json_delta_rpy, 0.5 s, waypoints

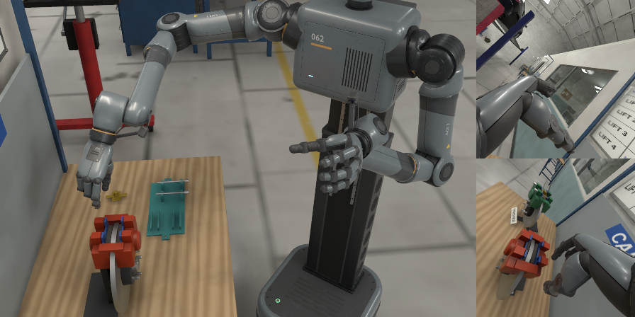R 661 -376 321, 5 -16 -99, 94 35 0, 30, tips 17 15 124, 26 77 125, 6 44 75, -13 40 67. L 559 137 586, 81 -58 4, -55 -79 -27, 96, tips 17 13 122, 29 -106 123, 6 -107 125, -18 -107 121. Camera 1218 428 1121, -66 -45 -60, -56 83 0

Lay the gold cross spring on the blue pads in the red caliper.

{"right": {"position": {"x": -76.1, "y": -78.7, "z": -39.1}, "rotation": {"roll": -2.8, "pitch": 0.9, "yaw": -24.0}, "grip": 0.20, "thumb": {"thumb_x": 0.0, "thumb_y": 6.5, "thumb_z": 0.1}, "index": {"index_x": -0.6, "index_y": -8.3, "index_z": 0.0}, "middle": {"middle_x": 0.0, "middle_y": 0.0, "middle_z": -0.7}, "ring": {"ring_x": 0.0, "ring_y": -0.2, "ring_z": -0.2}}, "left": {"position": {"x": -0.2, "y": -0.6, "z": 0.4}, "rotation": {"roll": 0.0, "pitch": 0.0, "yaw": 0.1}}}
